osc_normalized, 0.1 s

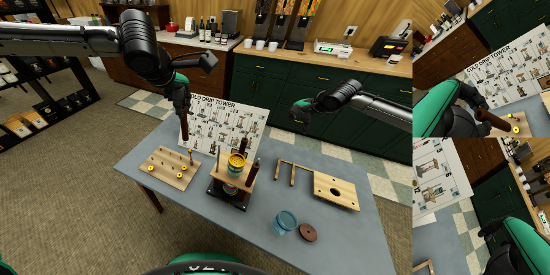R 559 -368 1001, 4 -25 -97, 99 14 1, 70, tips 15 4 124, 24 89 126, 7 89 125, -10 40 66, -21 39 59. L 456 70 1133, 0 1 -100, -99 15 0, 15, tips 15 -33 124, 24 -63 125, 6 -62 125, -10 -41 58, -22 -41 53. Base. Head 0 43. Camera 103 0 1389, 70 0 -72, 0 -100 0

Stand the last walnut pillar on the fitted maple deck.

[0.000, 0.000, 0.000, 0.000, 0.000, 0.000, -0.45, 0.000, 0.000, 0.000, 0.000, 0.000, 0.000, 0.000, 0.000, 0.000, 0.000, 0.000, 0.000, 0.000, 0.000, 0.000, -0.048, -0.104, 0.091, 0.000, -0.004, -0.005, 0.99, 0.000, 0.000, 0.000, 0.000, 0.000, 0.000, 0.000, 0.000, 0.000, 0.000, 0.000, 0.000, 0.000, 0.000, 0.000, 0.000, 0.000, 0.000, 0.000, 0.000]
